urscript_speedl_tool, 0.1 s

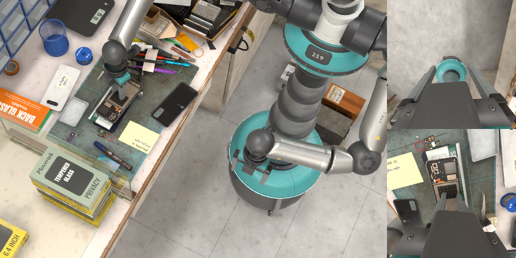R -158 1685 894, -2 100 -2, -69 0 73, 25. L 230 1653 621, 0 100 0, -89 0 46, 80. Camera 1728, 4 91 42, 100 -4 0

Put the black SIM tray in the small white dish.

speedl(in_tool([-0.006, -0.004, 0.029, 0.00, 0.00, 0.00]), a=5) # right
rq_move(177) # right
speedl(in_tool([0.000, 0.000, 0.000, 0.00, 0.00, 0.00]), a=5) # left
rq_move(0) # left
